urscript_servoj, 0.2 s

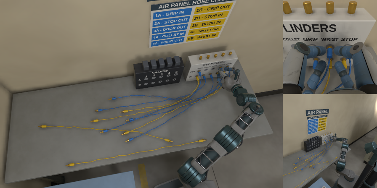R joints -12 80 35 73 -54 14 120, 678 -381 119, 90 -14 -41, -40 -65 -65, 36, tips 0 -26 158, 26 0 158, 0 29 158, -26 0 158. Torso joints 382. Base. Camera 176 332 1226, 43 -16 -89, -33 -94 1
servoj([-0.2126, 1.3931, 0.6061, 1.2689, -0.9347, 0.2481, 2.0889])
rq_move(198)
set_thumb([0.000, -0.026, 0.158])
set_index([0.026, 0.000, 0.158])
set_middle([0.000, 0.029, 0.158])
set_ring([-0.026, 0.000, 0.158])
set_torso([0.382])
set_base([0.000, 0.000, 0.0000])

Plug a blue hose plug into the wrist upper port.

servoj([-0.2103, 1.4043, 0.5821, 1.2778, -0.9430, 0.2775, 2.0923])
rq_move(194)
set_thumb([0.000, -0.028, 0.158])
set_index([0.028, 0.000, 0.158])
set_middle([0.000, 0.029, 0.157])
set_ring([-0.028, 0.000, 0.158])
set_base([0.000, 0.000, 0.0001])
